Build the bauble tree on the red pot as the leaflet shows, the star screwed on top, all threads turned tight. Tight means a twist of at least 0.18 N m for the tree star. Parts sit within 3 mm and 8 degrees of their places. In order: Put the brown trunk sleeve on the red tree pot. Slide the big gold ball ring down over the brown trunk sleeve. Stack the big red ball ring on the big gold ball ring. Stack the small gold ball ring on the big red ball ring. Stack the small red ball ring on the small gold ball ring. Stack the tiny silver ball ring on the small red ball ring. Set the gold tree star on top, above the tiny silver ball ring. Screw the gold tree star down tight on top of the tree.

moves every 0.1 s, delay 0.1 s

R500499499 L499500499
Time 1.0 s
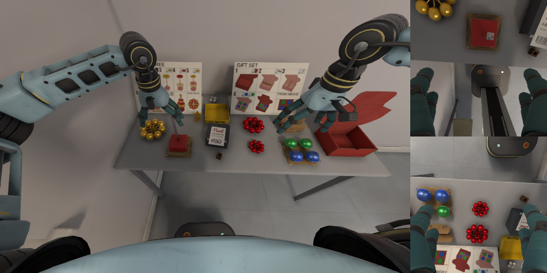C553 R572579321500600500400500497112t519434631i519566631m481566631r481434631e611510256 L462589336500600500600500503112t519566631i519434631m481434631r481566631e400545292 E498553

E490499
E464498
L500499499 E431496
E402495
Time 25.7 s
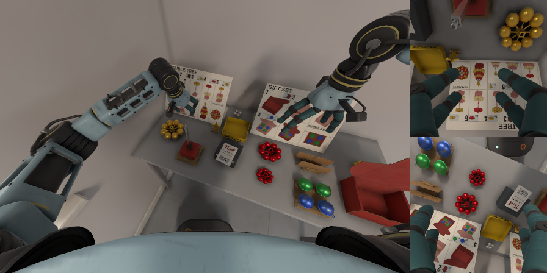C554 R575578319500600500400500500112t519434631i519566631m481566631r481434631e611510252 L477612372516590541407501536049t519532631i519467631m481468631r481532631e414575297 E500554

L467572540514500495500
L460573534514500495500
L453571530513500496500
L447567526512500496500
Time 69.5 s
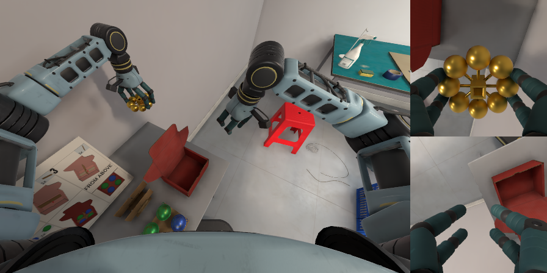C554 R522589328488598517420500440031t519477631i519523631m481523631r481476631e597561293 L432594365500600500406500534080t519547630i519451631m481450631r481548631e403550296 E500554

B487502540
B485502547
B483503553
L501499498500501500500 B481503559
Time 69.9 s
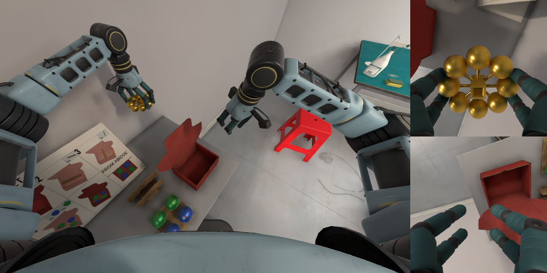C554 R522589328488598517420500440031t519477631i519523631m481523631r481476631e598561292 L432594365500600500406500534080t519547630i519451631m481450631r481548631e404550297 E500554

L500499498 B479503565
B478503570
B476503575
B475503579
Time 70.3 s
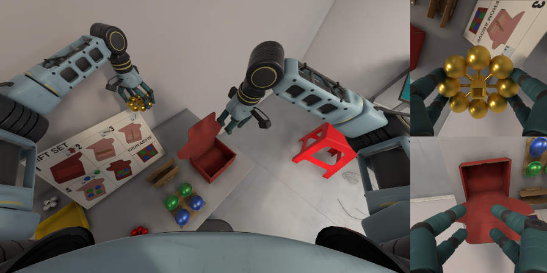C554 R522589328488598517420500440031t519477631i519523631m481523631r481476631e599561292 L432594365500600500406500534080t519547630i519451631m481450631r481548631e405550298 E500554

B473503582
B473504584
B472504587
B472504589
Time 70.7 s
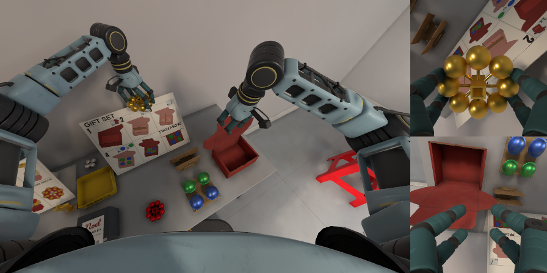C554 R522589328488598517420500440031t519477631i519523631m481523631r481476631e597561294 L432594365500600500406500534080t519547630i519451631m481450631r481548631e402550294 E500554

B471503590
B471503589
B471503589
B472504588
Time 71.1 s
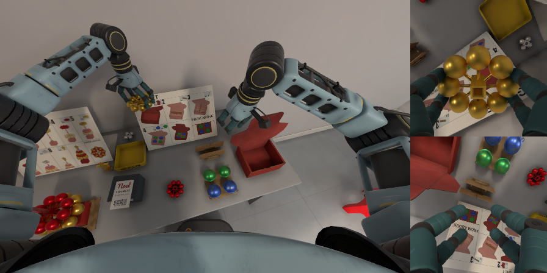C554 R522589328488598517420500440031t519477631i519523631m481523631r481476631e597561294 L432594365500600500406500534080t519547630i519451631m481450631r481548631e402550294 E500554

B472504586
B473503583
B474503580
B476503577
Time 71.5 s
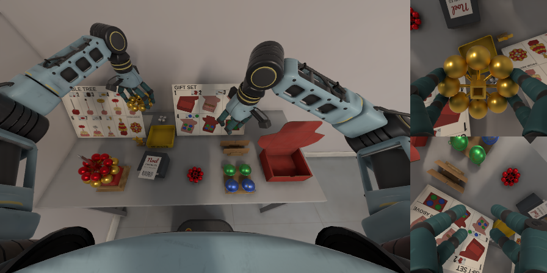C554 R522589328488598517420500440031t519477631i519523631m481523631r481476631e599561292 L432594365500600500406500534080t519547630i519451631m481450631r481548631e405550299 E500554

B477503572
B478503567
B480503562
B482503556
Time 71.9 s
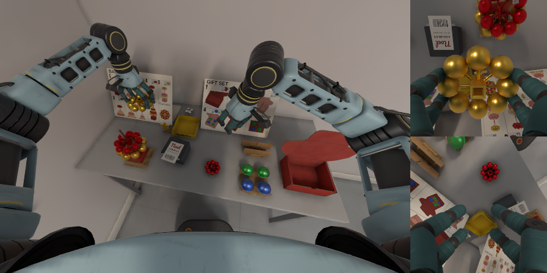C554 R522589328488598517420500440031t519477631i519523631m481523631r481476631e597561294 L432594365500600500406500534080t519547630i519451631m481450631r481548631e402550295 E500554

B484502550
B486502543
B489502536
B491502529
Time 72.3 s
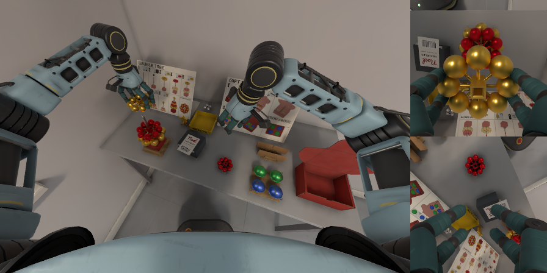C554 R522589328488598517420500440031t519477631i519523631m481523631r481476631e597561294 L432594365500600500406500534080t519547630i519451631m481450631r481548631e402550295 E500554

B493501522
B495501514
hold
hold
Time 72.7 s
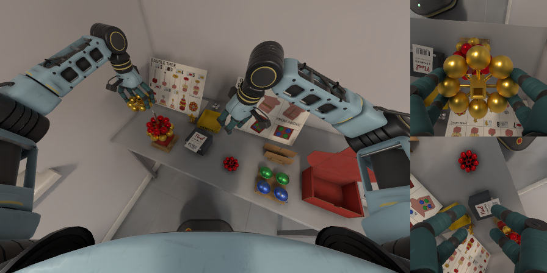C554 R522589328488598517420500440031t519477631i519523631m481523631r481476631e597561294 L432594365500600500406500534080t519547630i519451631m481450631r481548631e403550295 E500554

hold
hold
hold
hold
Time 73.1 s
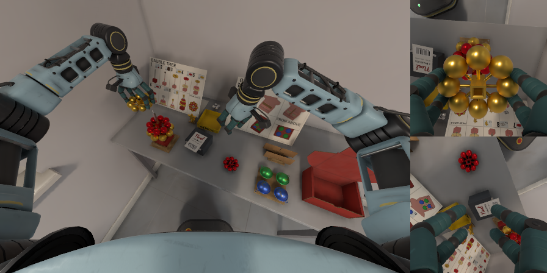C554 R522589328488598517420500440031t519477631i519523631m481523631r481476631e597561294 L432594365500600500406500534080t519547630i519451631m481450631r481548631e402550295 E500554

L502496499
L506495502500501500500
L512503506500502500500
L517513510500503500500
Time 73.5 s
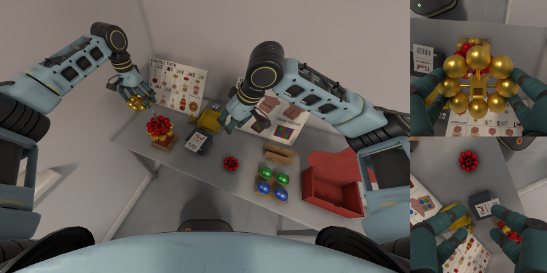C554 R522589328488598517420500440031t519477631i519523631m481523631r481476631e597561294 L434594366500600500406500535080t519547630i519451631m481450631r481548631e404550296 E500554

L517521510
L515523508501503500500
L510518504
hold
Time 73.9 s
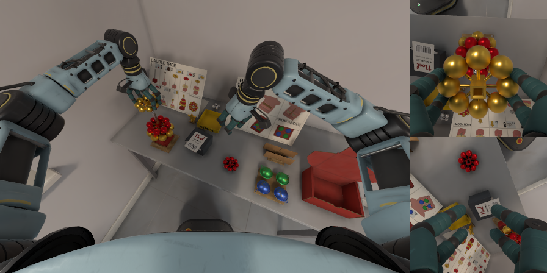C554 R522589328488598517420500440031t519477631i519523631m481523631r481476631e596561294 L438600369500600500407500538080t519547630i519451631m481450631r481548631e408552298 E500554

hold
hold
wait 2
L500503499500499500500
L501507498
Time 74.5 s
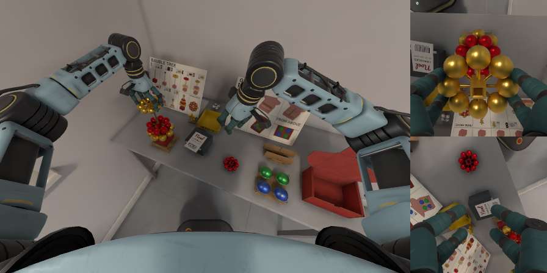C554 R522589328488598517420500440031t519477631i519523631m481523631r481476631e597561294 L438601369500600500408500538080t519547630i519451631m481450631r481548631e408553298 E500554

L501511498
L501513498
L501515499
L500516499
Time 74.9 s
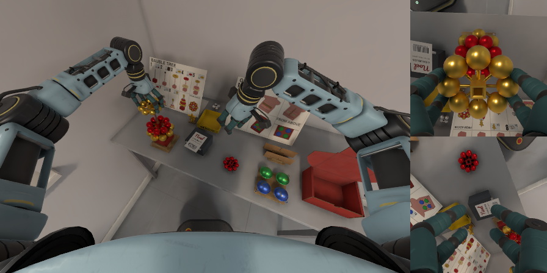C554 R522589328488598517420500440031t519477631i519523631m481523631r481476631e597561294 L438605369500600500407500537080t519547630i519451631m481450631r481548631e408555298 E500554

L500515498
L500514498
L500513498
L500516498
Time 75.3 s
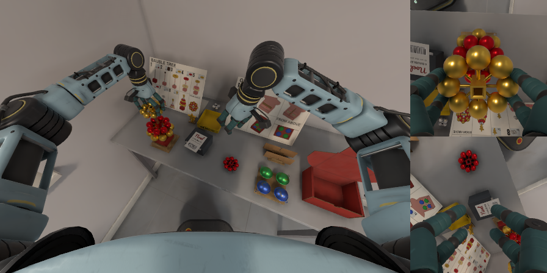C554 R522589328488598517420500440031t519477631i519523631m481523631r481476631e597561294 L438610369500600500407500537080t519547630i519451631m481450631r481548631e408557298 E500554

L500523499
L500532499
L500538499
L500541499
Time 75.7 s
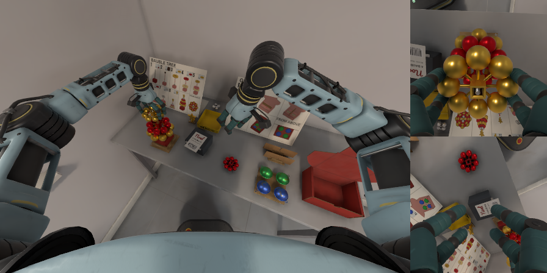C554 R522589328488598517420500440031t519477631i519523631m481523631r481476631e597561294 L438617369500600500407500537080t519547630i519451631m481450631r481548631e409561298 E500554

L500534499e506510501
L500524499e506507502
L500513499
hold
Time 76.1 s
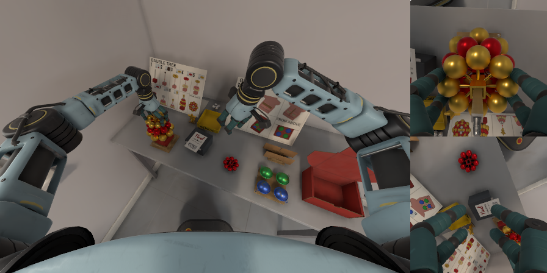C554 R522589328488598517420500440031t519477631i519523631m481523631r481476631e596561294 L438628369500600500407500537080t519547630i519450631m481450631r481548631e410564298 E500554

hold
hold
R502509499t500494500i500506500m500506500r500494500
R504520500t500482500i500518500m500518500r500482500 Lt499502501i500499501m500499501r500503501
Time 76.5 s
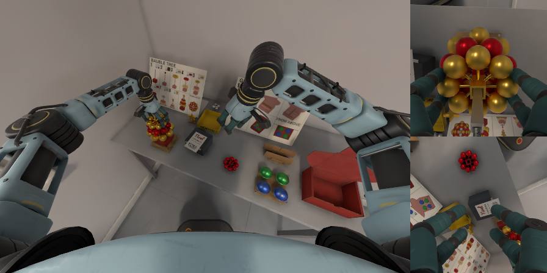C554 R522590328488598517420500440032t519476631i519524631m481524631r481476631e597562294 L438629369500600500407500537080t519547630i519450631m481450631r481548631e410564298 E500554

R507537500499501499500t500471500i500529500m500529500r500471500 Lt499508501i500494501m500494501r500508501
R509552500497502498500t500473500i500528500m500528500r500472500 L501499499t499511500i500491500m500492500r500511500
R512568501496504497500 Lt500510500i500491500m500492500
R514580501494505496500i500510499 L501497499
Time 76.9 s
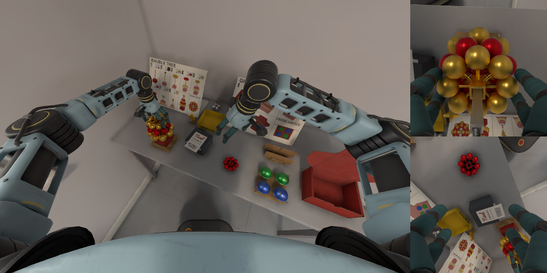C554 R525604329489598514419500441090t519446632i519552632m481552632r481447631e599567291 L439629369500600500407500537098t518557631i519443631m481443631r481557632e410564298 E500554

R516589500493506495500 L500495498i500497500
R517593500493506495500 L500491498
R518595500493506495500 L500484498
R517593500493506495500 L500476497
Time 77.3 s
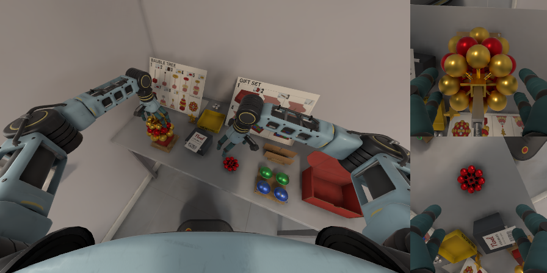C554 R530631329495600507416499446096t519444632i519556631m481556631r481444631e599577287 L439627369500600500407500537103t519560631i519440631m481440631r481559631e410563298 E500554

R515587500494505495500 L498465491499499500500m500501500
R513577500496504496500 L495457480499497500500
R509562499498503497500 L490453461499495499500
R506546499499502499500e490513499 L485455442500492499500
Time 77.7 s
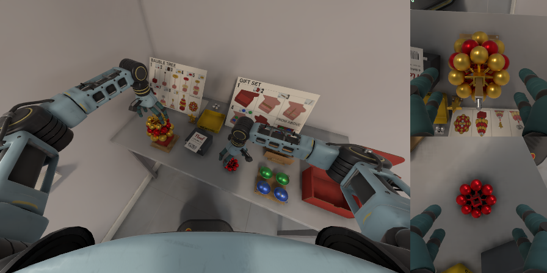C554 R534657329500600500413500451096t519444632i519556631m481556631r481444631e595585285 L437615364500600500406500535103t519560631i519440631m481441631r481559631e403559295 E500554

R503528498 L480459427500490500500e444486454
L478463418499487500500e445485446
L477466413498486500500
L478468412498485499500
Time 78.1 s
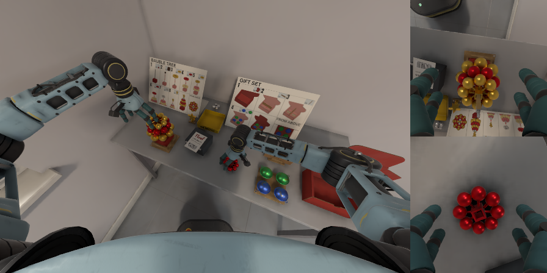C554 R535664329500600500413500451096t519444632i519556631m481556631r481444631e594586285 L431602339500600502402500522103t519560631i519440631m481441631r481559631e386555279 E500554

L478468411498485500500
L478469411497485500500
L478469412497486500500
L479471414497487500500
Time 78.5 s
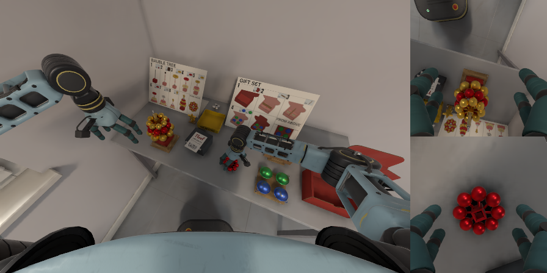C554 R535664330500600500413500451096t519444632i519556631m481556631r481444631e594586285 L424594316500600502400500508103t519560631i519440631m481441631r481559631e375551258 E500554

L481477420498489500500
L483484430498492500500e495495429
L488495447
L491503465497497499500
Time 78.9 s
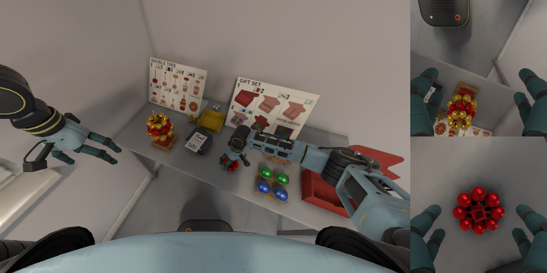C554 R535663330500600500413500451096t519444632i519556631m481556631r481444631e593586286 L418588293500600502400500498103t519560631i519440631m481441631r481559631e372548235 E500554

L495506481
hold
hold
hold
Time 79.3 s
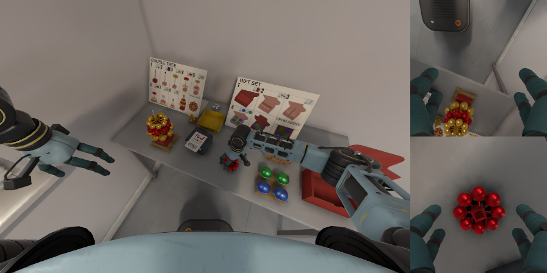C554 R535663330500600500413500451096t519444632i519556631m481556631r481444631e593586285 L417589290501600500400501497103t519560631i519440631m481441631r481559631e373548229 E500554

hold
L501500498
hold
R500503499t500511500i500488500m500489500r500512500
R500509499
R500515499t500510500i500488500m500489500r500512500
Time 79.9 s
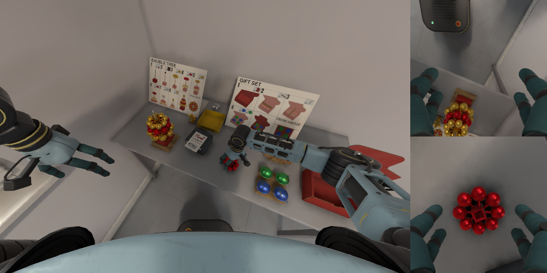C554 R535664330500600500413500451082t519452632i519549631m481549631r481451631e593587285 L417589290501600500400501497103t519560631i519440631m481441631r481559631e373548229 E500554

R501519499t500510500i500489500m500489500r500511500
R501519499t500503500i500494500m500495500r500506500
R501515499t500512499i500481499m500481499r500519499
R501510499t500501500i500497500m500497500r500503500
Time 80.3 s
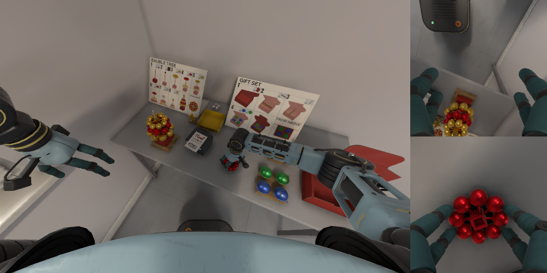C554 R535670330500600500413500451064t519459632i519539631m481540631r481460631e591589285 L417589290501600500400501497103t519560631i519440631m481441631r481559631e373548229 E500554

Rt500512499i500482498m500482498r500519498
Rt500521496i500468492m500468492r500533492
Rt500523495i500465491m500465491r500537490 L501499500
Rt500519497i500470493m500470493r500531493
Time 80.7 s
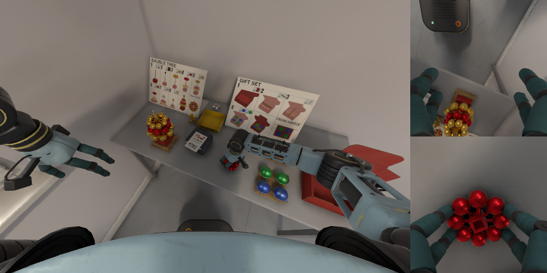C554 R535670330500600500413500451060t519461631i519538631m481539631r481462631e591589286 L417589290501600500400501497103t519560631i519440631m481441631r481559631e373548230 E500554

Rt500513498i500477496m500477496r500523496
Rt500509499i500484498m500484498r500517498
Rt500506500i500489499m500489499r500512499
R501503498t500504500i500492499m500492499r500509499
R501500498i500493500m500492500r500508500
R501494498i500491500m500491500r500509500
R501485499t500506500i500489499m500488499r500512499
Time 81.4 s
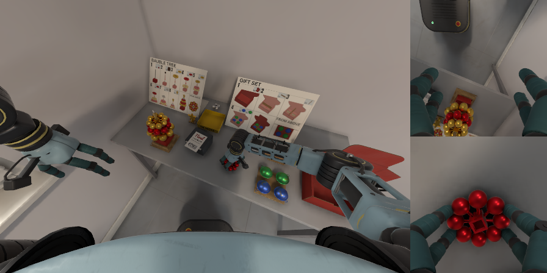C554 R535670330500600500413500451062t518460631i519539631m481540631r481461631e592589285 L417589290501600499400501497103t519560631i519440631m481441631r481559631e373548229 E500554

R500473499t500508500i500487499m500486499r500514499
R499461498i500486499r500515499
R492450496
R482440493
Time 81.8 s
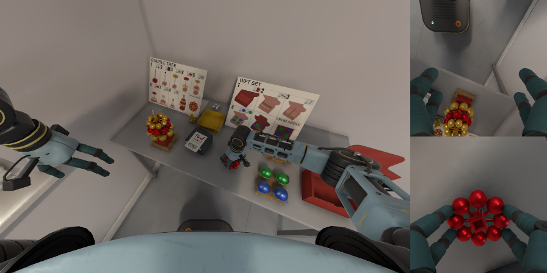C554 R534660329500600501413500451061t518461631i519538631m481539631r481461631e594586285 L417589289501600500400501497103t519560631i519440631m481441631r481559631e373548229 E500554

R472433490500501500500i500487499m500487499r500514499
R464429487
R460427485
R458426484499501499500e475481525
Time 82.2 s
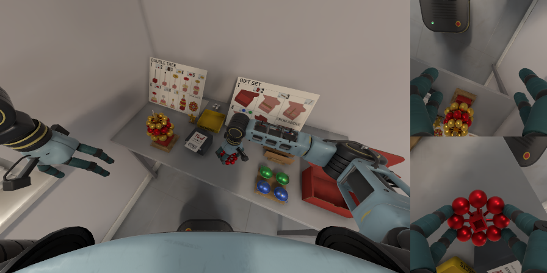C554 R523637326500600501412500452061t518461631i519538631m481539631r481461631e592581290 L417589289501600499400501497103t519560631i519440631m481441631r481559631e373548229 E500554

R457425484499501499500e470478527
R456425484499502500500e466471529
R457427484e466462529
R459430484e468452527
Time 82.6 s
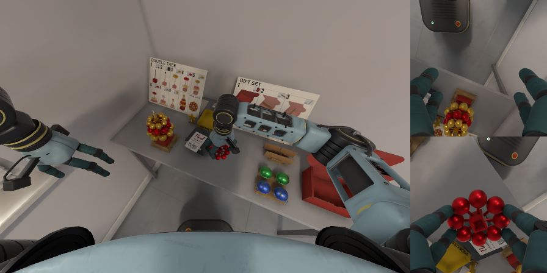C554 R510614321500600501411500454061t518461631i519538631m481539631r481461631e583573298 L417589289501600499400501497103t519560631i519440631m481441631r481559631e373548229 E500554

R463438485e470447523
R468448486e472454517
R474464489e477468511
R481481492
